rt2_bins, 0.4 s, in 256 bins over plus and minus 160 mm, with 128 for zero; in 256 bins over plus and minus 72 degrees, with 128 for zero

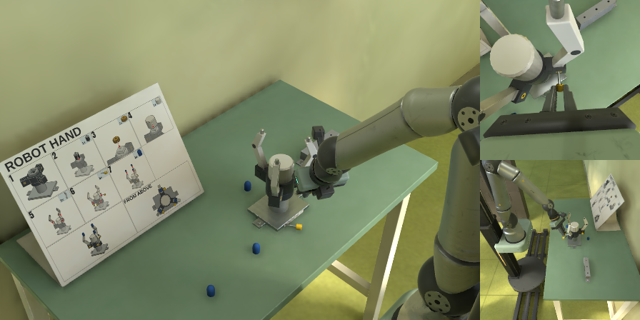R 425 -71 96, 41 -24 -88, -50 -87 0, 12. Base. Camera -166 775 1073, 53 -54 -65, -72 -70 0

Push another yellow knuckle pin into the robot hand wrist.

0 133 124 129 128 127 128 254 128 128 128
